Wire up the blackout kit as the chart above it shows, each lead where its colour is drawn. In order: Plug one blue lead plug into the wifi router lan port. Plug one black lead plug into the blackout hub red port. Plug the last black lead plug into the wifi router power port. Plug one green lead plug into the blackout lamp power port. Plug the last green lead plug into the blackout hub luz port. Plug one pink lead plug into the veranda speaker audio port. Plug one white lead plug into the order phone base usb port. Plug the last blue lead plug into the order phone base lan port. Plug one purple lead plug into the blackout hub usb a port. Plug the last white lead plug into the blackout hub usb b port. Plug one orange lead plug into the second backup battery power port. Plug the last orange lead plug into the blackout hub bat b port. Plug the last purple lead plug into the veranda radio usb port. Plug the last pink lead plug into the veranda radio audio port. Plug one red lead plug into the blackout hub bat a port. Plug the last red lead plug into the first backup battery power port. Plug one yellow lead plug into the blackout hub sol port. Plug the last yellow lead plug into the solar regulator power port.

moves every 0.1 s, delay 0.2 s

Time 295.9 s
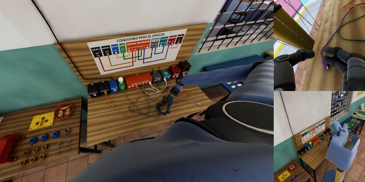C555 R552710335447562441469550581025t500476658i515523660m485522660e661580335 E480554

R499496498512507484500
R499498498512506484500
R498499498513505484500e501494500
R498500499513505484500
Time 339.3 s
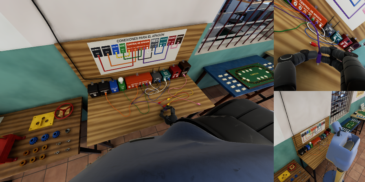C555 R566711347489529595578444526005t500484658i515510660m485513660e664633270 E480554

R499501500506513503500e475534448
R498501500506514504500e466538445
R498502500507515504500e460539444
R498502501507515504500e454538447
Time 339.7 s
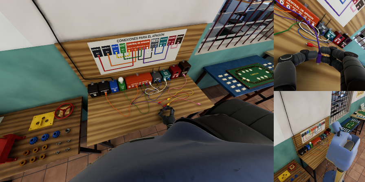C555 R566711347505521598584447507005t500484658i515510660m485513660e653648248 E480554

R497502501507515504500e450536452
R497502501506514504500t500510495m500491496e450532458
R498501500504509503500
R499500500502504501500
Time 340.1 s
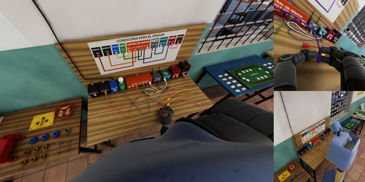C555 R567712348528511595586453481005t500484658i515510660m485513660e633663227 E480554

Rt500509495i500492496m500492496
Rt500508496i500493497m500493497
hold
Ri500493496
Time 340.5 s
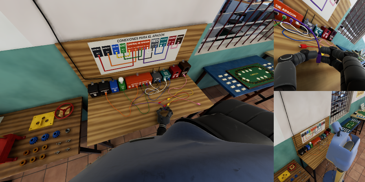C555 R567713348531510595586454477005t500484658i515510660m485513660e630665225 E480554

hold
R498499500
hold
hold
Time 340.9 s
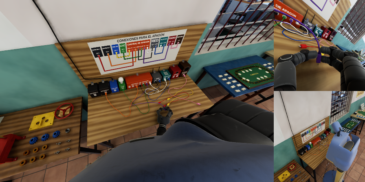C555 R567713348531510595586454477005t500484658i515510661m485513661e630665225 E480554

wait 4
R499498500500493499500e518485495
R500497500500484499500e537468492
R501497499500474499500m500492496e558448495
R500496498500466499500t500510495i500492496m500491496e571432503
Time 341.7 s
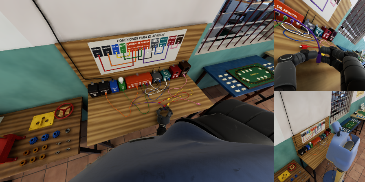C555 R566712348525510596587453483005t500484658i515510661m485513661e636660223 E480554

R500498498500462498500t500511494i500491495m500490495e570425513
R500500498500462498500e562428525
R500501498499468499500
R500500499499477499500e537456547
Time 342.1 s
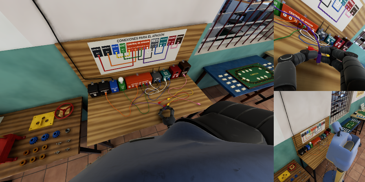C554 R565712348472510596582451529005t500484658i515510660m485513660e661633227 E480554

R500499500500487499500
Rt500510495m500491496
R499499499500498500500t500508496i500493496m500493496
R499499499
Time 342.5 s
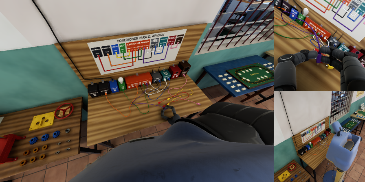C555 R565712347453511588574451546005t500484658i515510660m485513660e671621238 E480554

hold
Ri500494497m500493497
Rt500502498i500500498m500499498
R498498501t500495499i500508499m500506499
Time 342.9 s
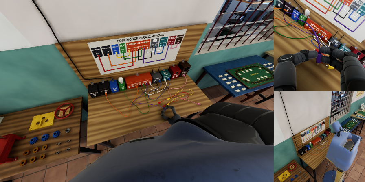C555 R565712347452511587574451547005t500484659i515510661m485513660e671621239 E480554

R498498500t500492500i500511499m500509499
Rt500492501i500511500m500509500
Rt500496501m500505501
Ri500503500
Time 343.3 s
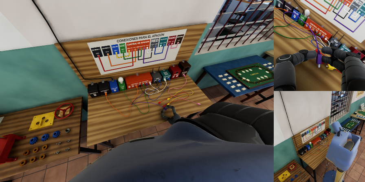C555 R565712347452511587574451547018t500478658i515518660m485520660e671621239 E480554

hold
hold
hold
hold
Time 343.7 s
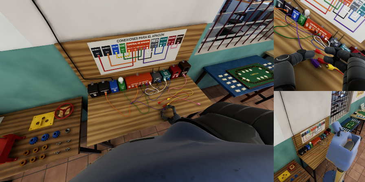C555 R565712347452511587574451547025t500476659i515523660m485523660e671621239 E480554

R500499498
R504498492
R510496481
R515494470
R519493463
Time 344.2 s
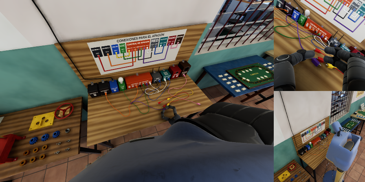C555 R568711342452511587573451547025t500476659i515523660m485523660e672618238 E480554

R517494467
R509496482
hold
hold
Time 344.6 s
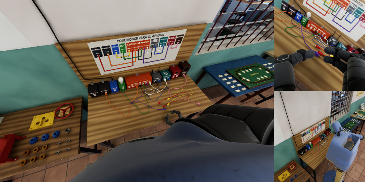C554 R574709331452511587573451547025t500476659i515523660m485523660e675610234 E480554

hold
hold
hold
hold
R500500500
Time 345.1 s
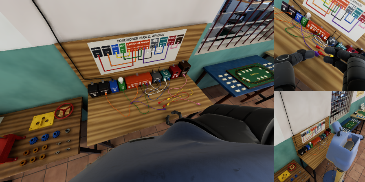C555 R574709331452511587574451547025t500476659i515523660m485523660e675611233 E480554

hold
hold
Re501500504
Re502500511
Re503500519
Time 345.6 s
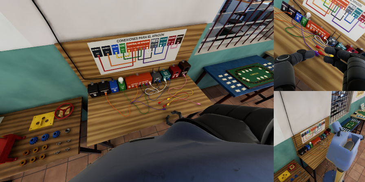C555 R574709331452511587574451547025t500476659i515523660m485523660e675611233 E480554

Re503500523
Re503500524
Re502500523
Re501501522
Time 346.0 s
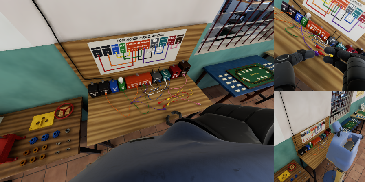C555 R574709331452511587574451547025t500476659i515523660m485523660e677610242 E480554

Re501501521
Re501501521
Re500501521
Re500501520
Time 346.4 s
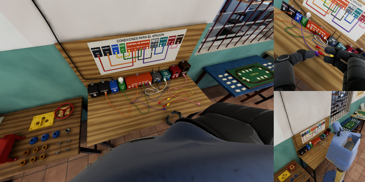C555 R574709331452511587574451547025t500476659i515523660m485523660e677610251 E480554

Re499502519
Re499502519
Re499501518
Re498502517
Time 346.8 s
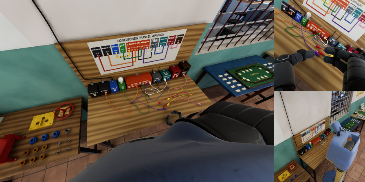C555 R574709331452511587574451547025t500476659i515523660m485523660e677611260 E480554

Re498501517
Re498501517
Re498502516
Re498501516
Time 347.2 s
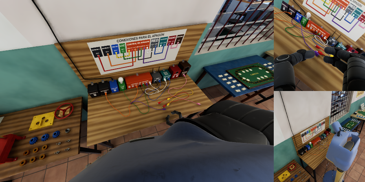C555 R574709331452511587574451547025t500476659i515523660m485523660e676611267 E480554

Re497502516
Re497502515
Re497503514
R498498500499499498500
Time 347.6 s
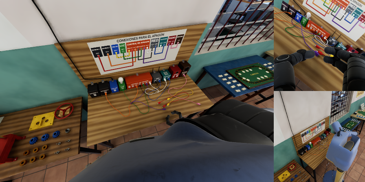C555 R574709331452511587574451547025t500476659i515523660m485523660e675612273 E480554

R498496501498496494500
R497494502497492490500
R496493504496490487500
R496492505494490486500
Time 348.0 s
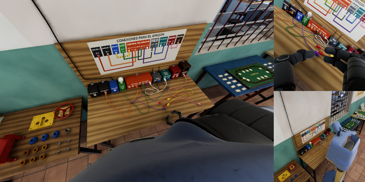C555 R573708332449515585569448550025t500476659i515523660m485523660e677606280 E480554

R495492504493489485500
R495491504492489484500
R495492504491490484500m500499500
R494492505491491484500
